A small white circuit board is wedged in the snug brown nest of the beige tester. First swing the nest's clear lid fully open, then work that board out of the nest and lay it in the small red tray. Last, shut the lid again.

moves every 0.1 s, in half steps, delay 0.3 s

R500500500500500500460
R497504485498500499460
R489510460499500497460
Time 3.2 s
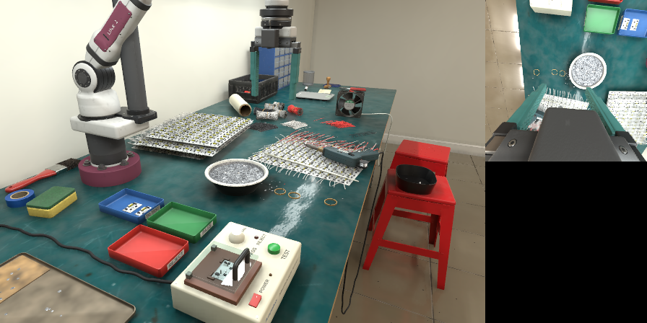C524 R516543431500600500411500545080

R482516434498500495460
R477520414496500491470
R472524402496500491500
R472526398495500493500
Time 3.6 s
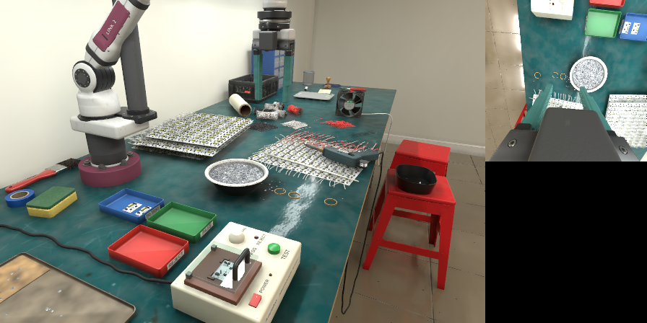C524 R514544426501600500411501545047

R473526396493500492500
R471526395493500492500
R470528397493500492500
R472526398494500490500
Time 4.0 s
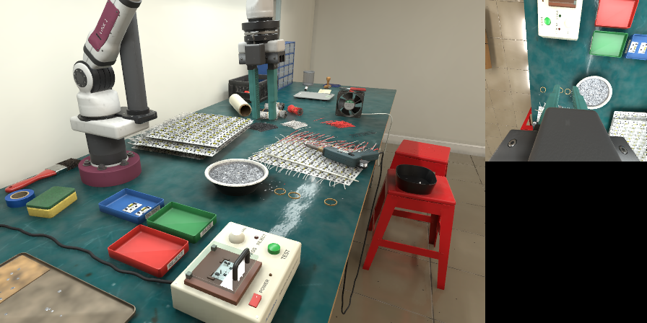C524 R509549405507600497411508545025

R473526396494500490500
R471526395493500492500
R471526395493500492500
R473526396493500492500
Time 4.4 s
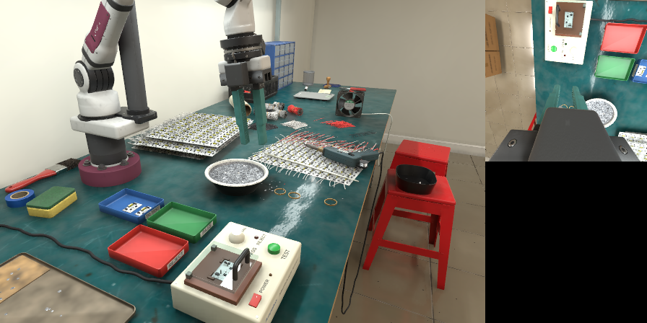C524 R503555384514599494412515544025

R475532397493500492500
R478538399494500490500
R486550414495500493500
R498562434496500495500
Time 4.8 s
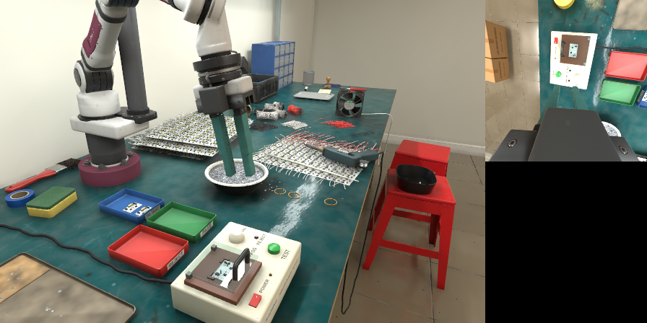C524 R497560362520598491413522544025

R504560457
R508548477496500498500
R507530490
R506512497
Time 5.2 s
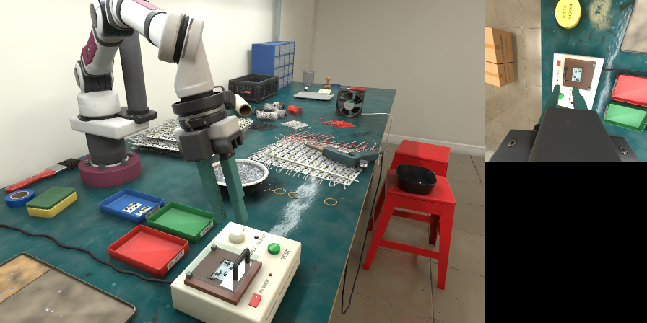C524 R495571346524597489414526543025

R503502499
hold
hold
R505510498
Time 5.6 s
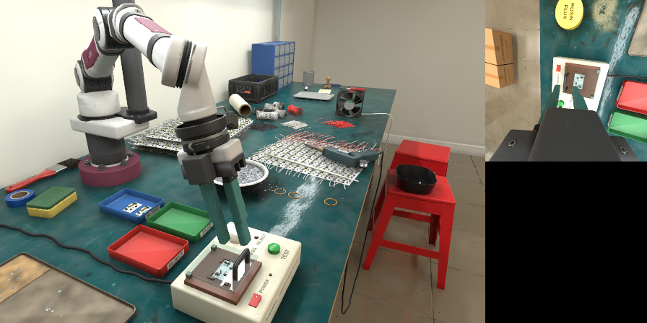C524 R496577344524596488414527543025

R511528497499500497500
R513538496
R513538496499500497500
R511524497
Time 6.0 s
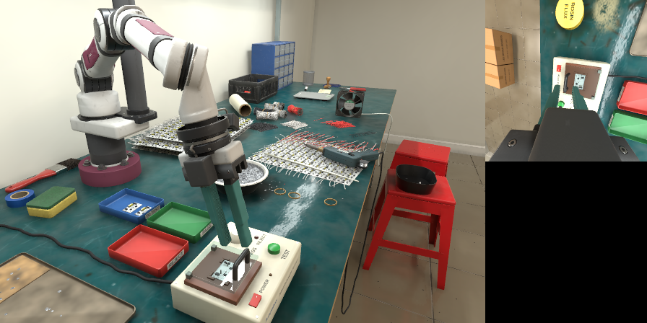C524 R497578344525596488414527543025

hold
hold
R500500500498500499476
hold
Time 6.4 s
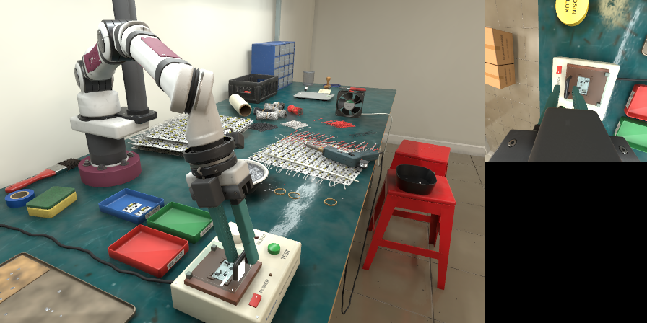C524 R499585343526596487414529543025

R500500500500500500500
hold
hold
hold
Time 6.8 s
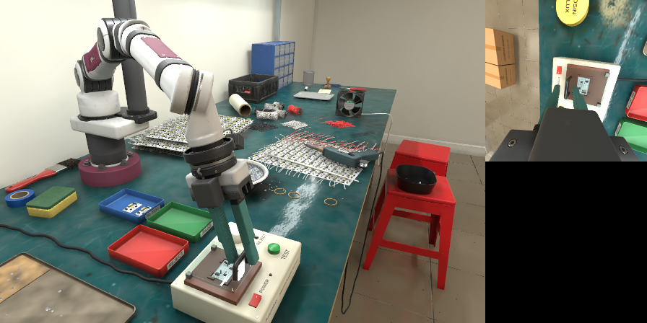C524 R499585343526596487414530542018

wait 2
R497486501498500495508
R491472504494500490500
R482458509492500485500
R476452512491500482500
R467456516491500482500
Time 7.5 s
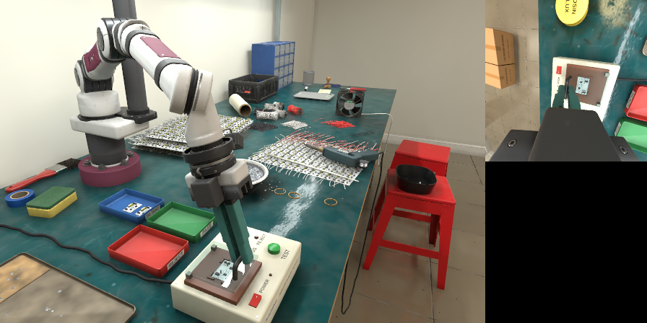C524 R498584343528595487415531542007

R460460520490500484500
R457468523491500482500
R454478523491498482500
R453486525493498483500
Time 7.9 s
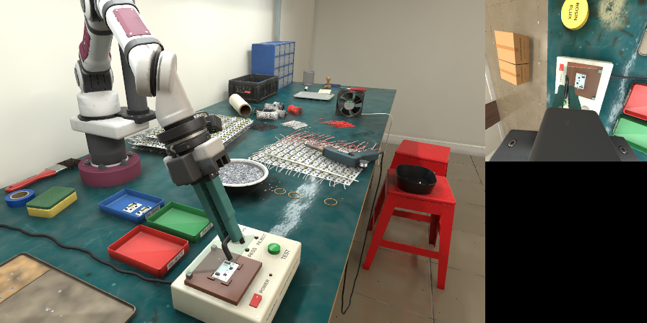C524 R494576346540589480420545540008

R450496526492500485500
R453504525492500485500
R457510523493498487500
R466514518494498490500
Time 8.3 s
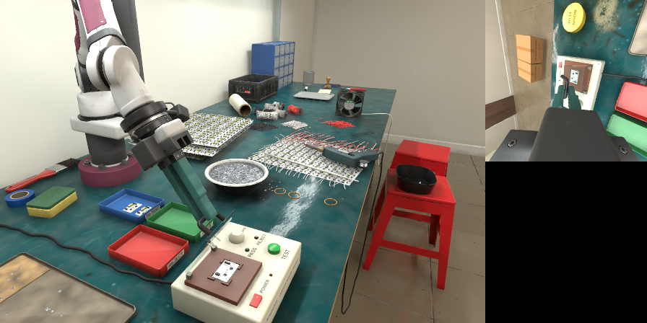C524 R484570350553581474427558536008

R476514512495500493500
R482514509496500495500
R486512506
hold
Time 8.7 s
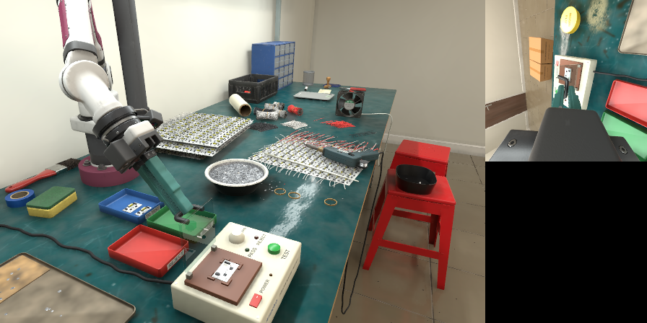C524 R476572355561573470435568533008

hold
R500500500500500500500
hold
hold
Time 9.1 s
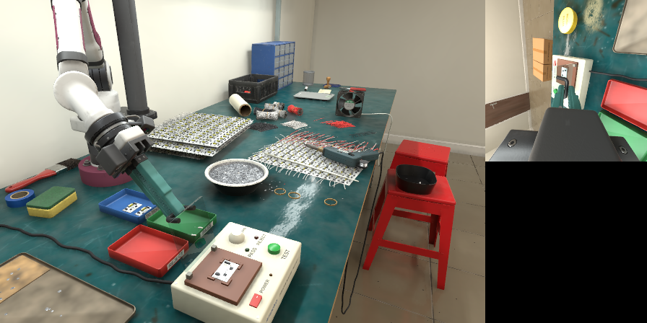C524 R473573356563571469437571532008

hold
R500500500500500500510
hold
hold
hold
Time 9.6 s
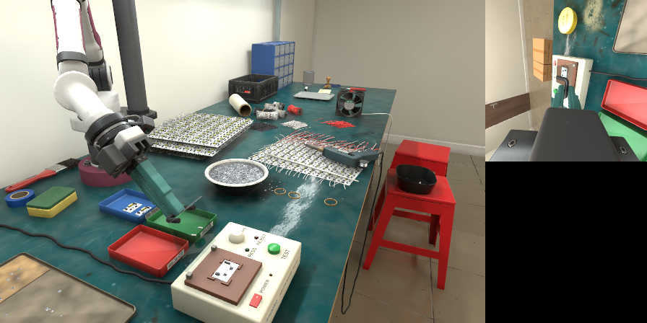C524 R473573356563571468437571532008

R500498500
R494484503500498504500
R485466508500500509500
R493446505504500518500
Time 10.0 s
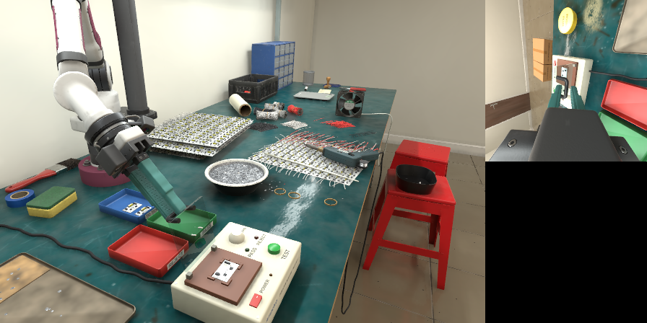C524 R473573356563571468437571532018

R513436498506502528506
R533444484507504535500
R551464472505504539500
R560488466507506539500
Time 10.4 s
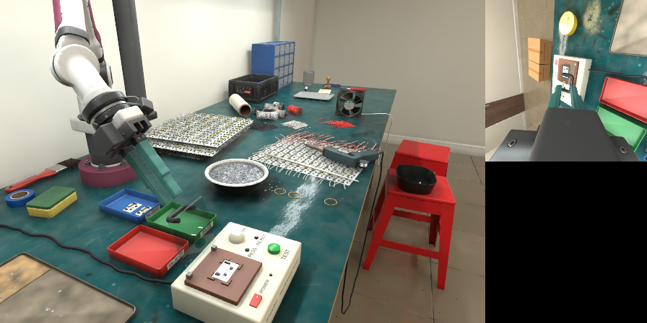C524 R471565357557577470431564533018

R566504464505506539514
R558524467505506539500
R545542474505506539500
R529562483504506536500
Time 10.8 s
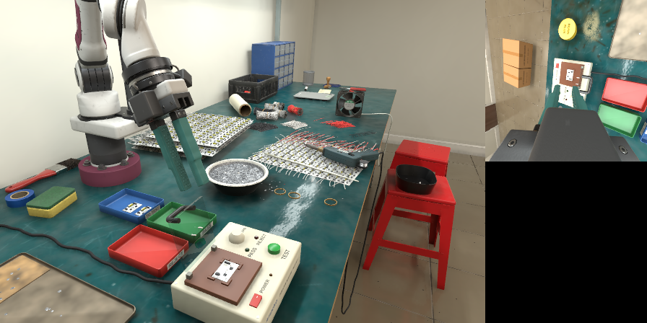C524 R483559352533591473417541538031

R518578491504504536500
R509588496504502531500
R505588496503502524500
R504574497502502514500
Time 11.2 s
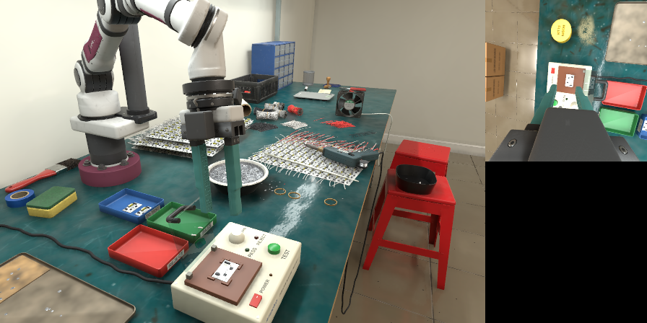C524 R491568347505597476411516543038

R503554499501500507500
R500530500499500502500
R501512498
hold
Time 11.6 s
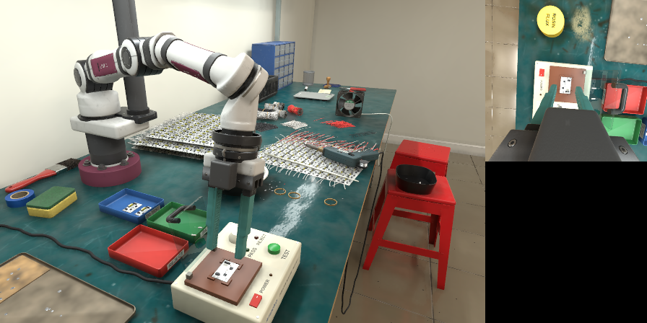C524 R492585347489597479410500544038

hold
R501512498
R501524498497500501500
R501524498
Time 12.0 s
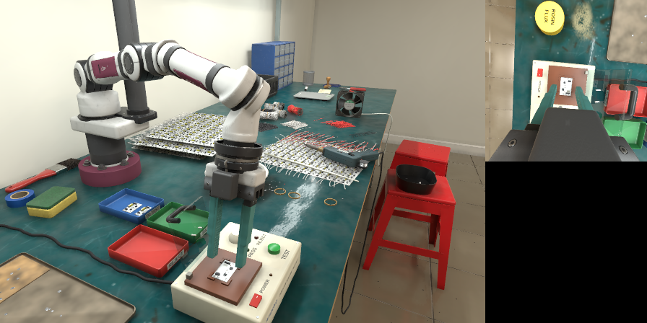C524 R492587347489597478410500544038

R501518498
hold
R501504498
R501504498500500500462
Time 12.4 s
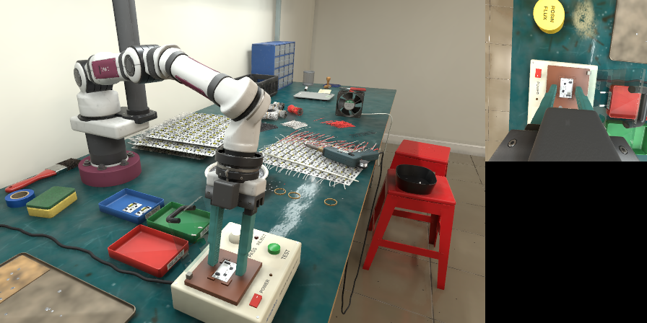C524 R492591346489597477410500544038

hold
hold
hold
hold
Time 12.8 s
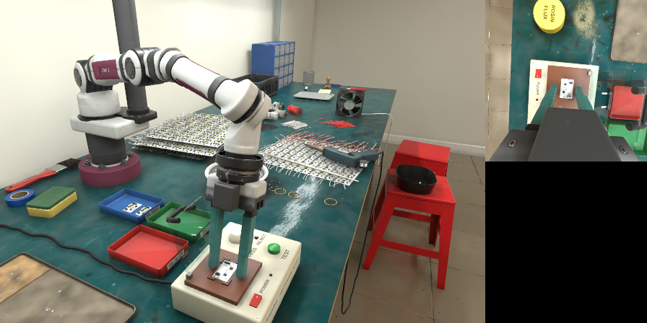C524 R492592346489597477410500544034

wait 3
R500496500
R500486500
R500466500
R498446499
R497420501
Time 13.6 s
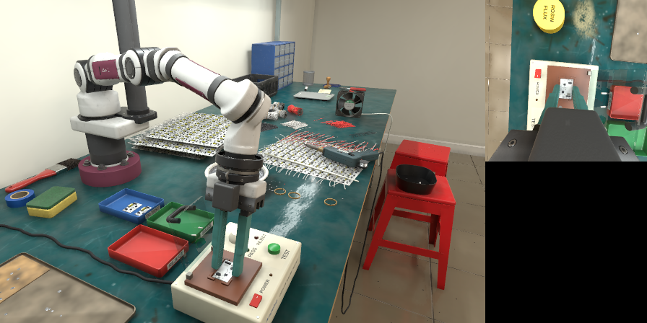C524 R492592346489597477410500545025

R493402505
R482398513
R467406524
R449436537
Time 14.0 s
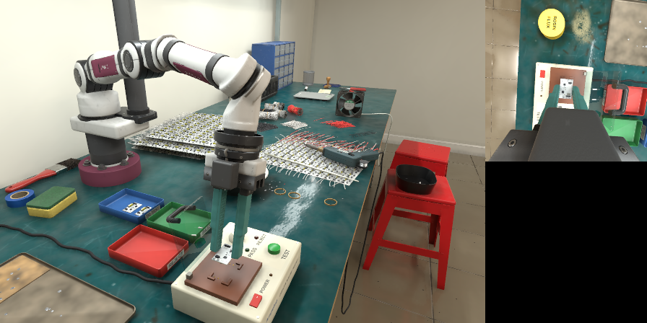C524 R492581346489597477410501544025

R435466547
R421486556
R413494563
R410506566
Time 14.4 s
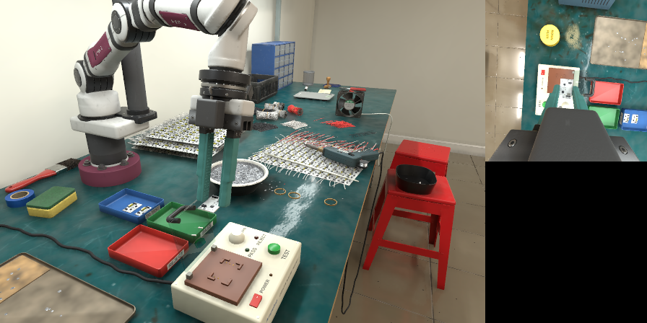C524 R486562350489597476410501544025

R412522565
R420546558
R436570550
R453590539
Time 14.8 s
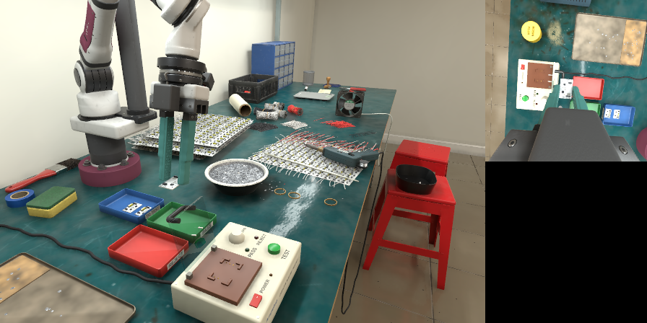C524 R469561362490596476410502544025

R466600530
R477600522
R485594515
R493578510
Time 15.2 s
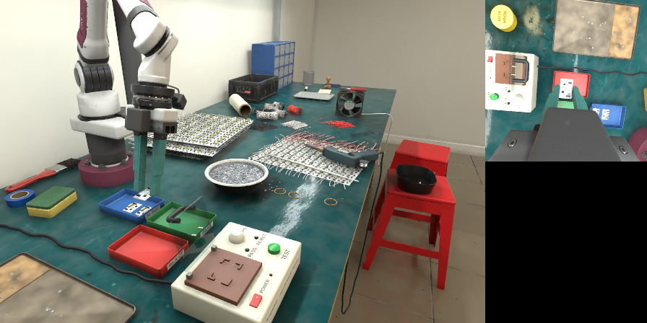C524 R455575372489597477410500544025

R495556504
R499532502
hold
hold
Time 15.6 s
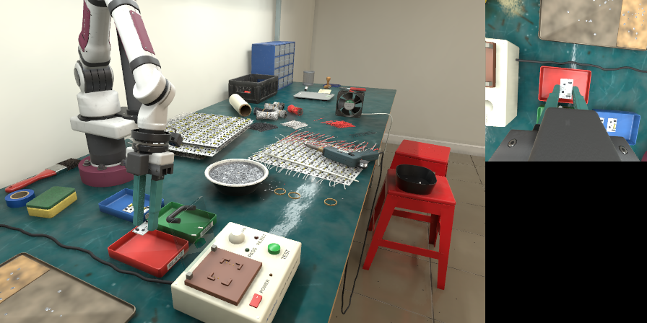C524 R452594376488597477410500545025

R500500500
hold
R500508500
R500520500
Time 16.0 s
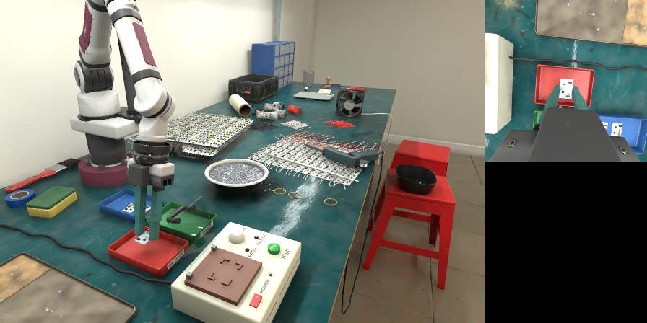C524 R452598376489597477410500544025

R500530500
R500532500
R500526500
R500518500
R500512500
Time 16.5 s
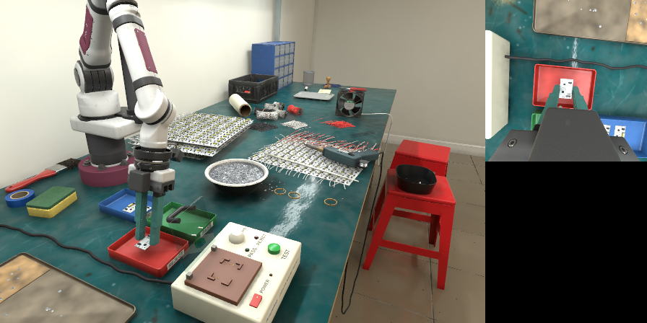C524 R452602376488597477410500545025

hold
hold
R500500500500500500511
hold
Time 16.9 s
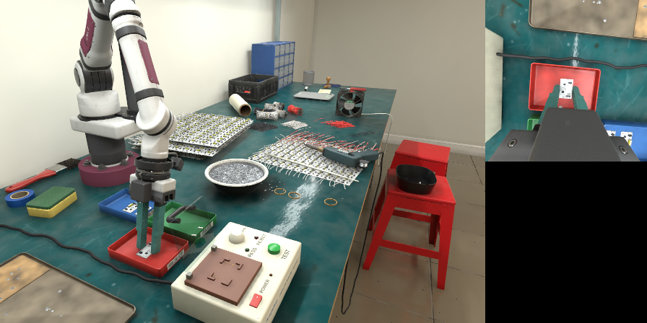C524 R452606376489597477410500544025

hold
hold
R500496500
R500478500499498493500
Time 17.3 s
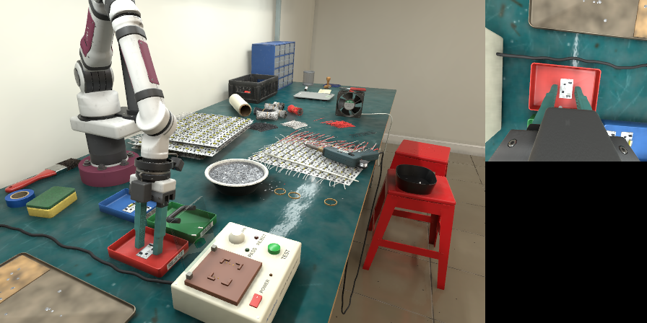C524 R452606376489597477410500544036

R500460500497498485482
R504446497496496478500
R506440492495496470500
R513440484497496467500
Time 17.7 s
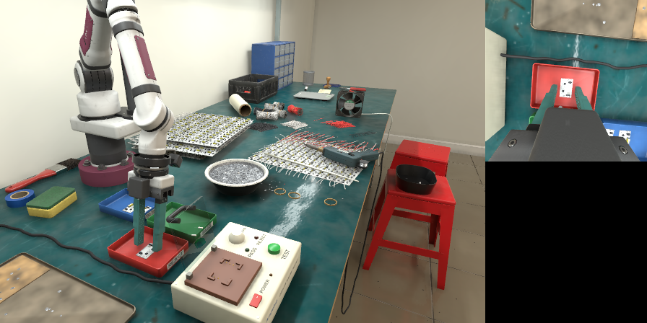C524 R452603376492597476410503544036

R519442476495496466500
R525444470495496466500
R525444470495496466500
R526444468495496466500
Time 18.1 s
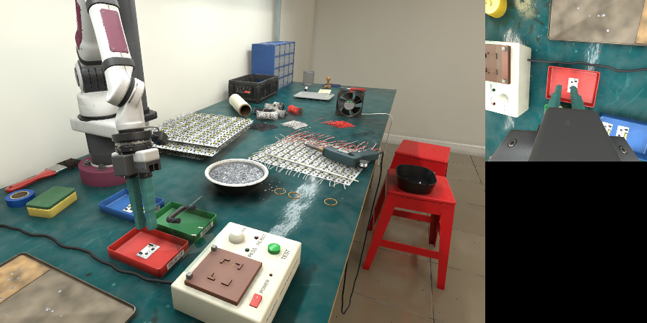C524 R454591374514595474412524541018

R527444469494494463500
R527444469494494463500
R528444467493496465500
R531452466492496467500
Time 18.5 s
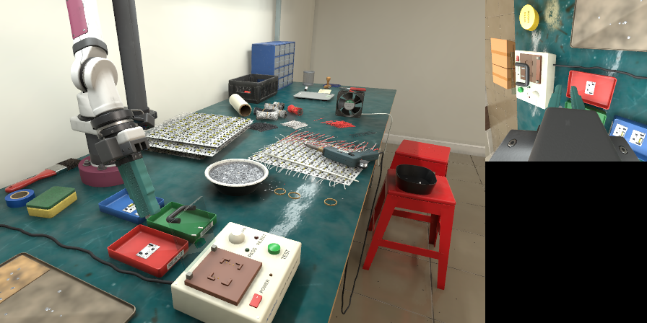C524 R459579368537588471420546538018

R535464467493496469500
R532486474495496479500
R524506483498498490500
R513510493
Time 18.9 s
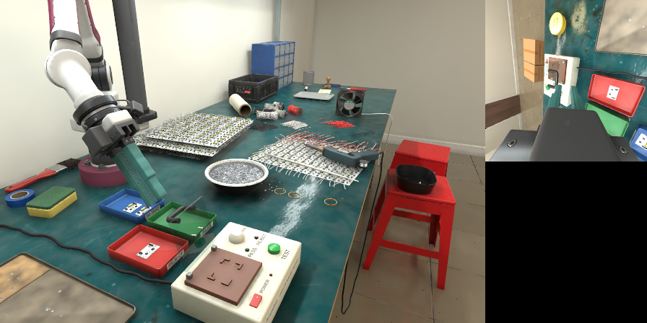C524 R465569361558575469432566533018

R505506498
hold
hold
R509510496
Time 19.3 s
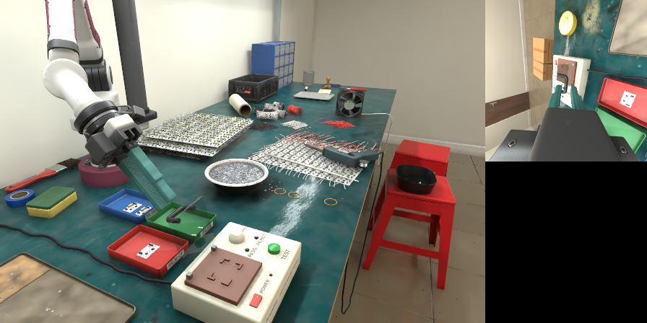C524 R469569358563571469437571531018

R518520491
R521522490
R516518490
R509510496
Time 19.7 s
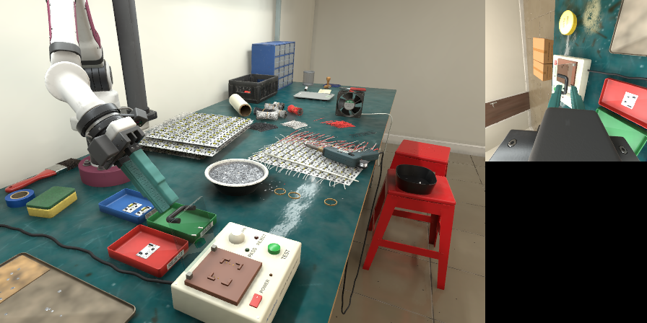C524 R470571357563571469437571531018

hold
hold
R500500500500500500482
hold
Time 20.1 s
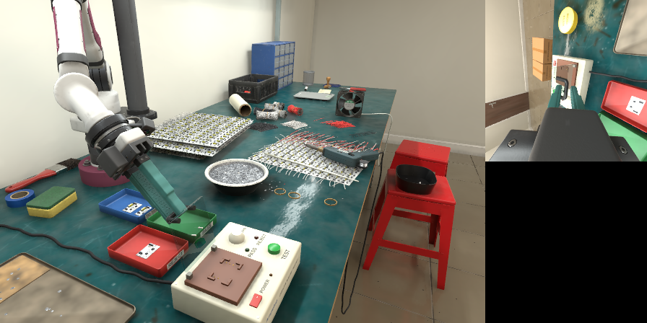C524 R473574356563571469436571531018

hold
hold
hold
hold
hold
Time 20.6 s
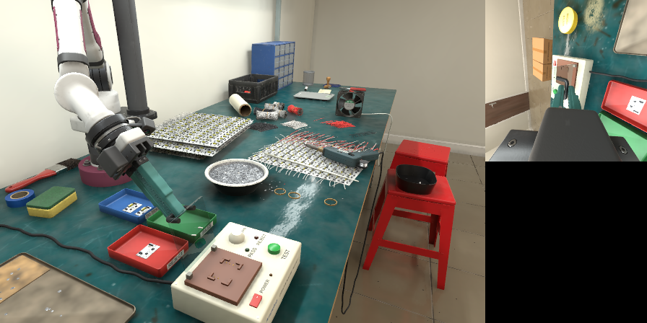C524 R473574356563571469437571532008

hold
R512492495502498505508
R524486488503498511500
R539484482506498514500
R548486477507498517500
R551492475509498518500
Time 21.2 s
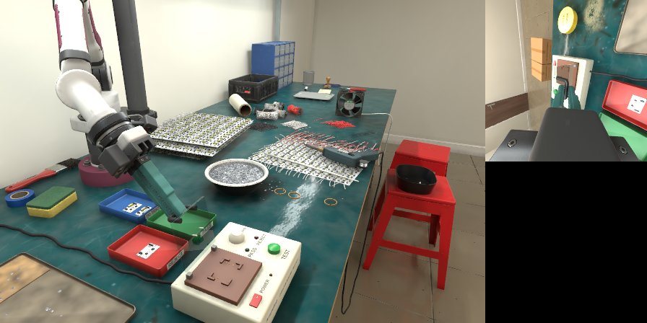C524 R475573355561573470435568533008

R551500475509498518500
R551510475509498518500
R550518477508500520500
R546528477509500518500
